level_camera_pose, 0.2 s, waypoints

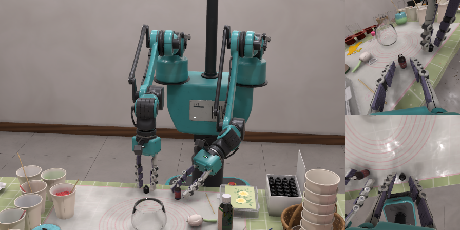R -86 802 1425, -1 100 -10, -88 3 47, 38. L 29 808 1394, -65 41 -64, -70 0 72, 44. Camera 1585, 0 37 93, 100 0 0
R479700606499600490412503547038 L507702598435541436430500572044

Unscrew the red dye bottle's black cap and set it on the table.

R478690606499600490412503547038 L514695605
